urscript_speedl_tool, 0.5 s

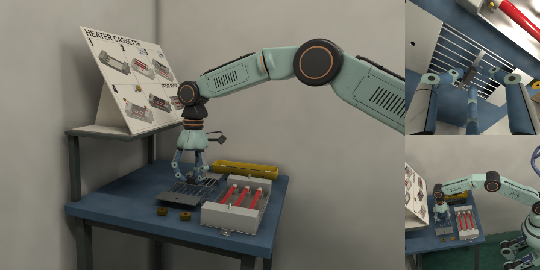R -23 293 877, 0 100 0, -33 0 -94, 40, tips 0 -28 147, 24 14 147, -25 14 147. Base. Camera 345, 1 18 98, 100 -3 0

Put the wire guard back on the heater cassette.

speedl(in_tool([0.000, 0.000, 0.013, 0.00, 0.00, -0.01]), a=5)
rq_move(187)
set_thumb([0.000, 0.006, 0.000])
set_index([-0.004, -0.003, 0.000])
set_middle([0.005, -0.003, 0.000])
set_base([0.000, 0.000, 0.000])
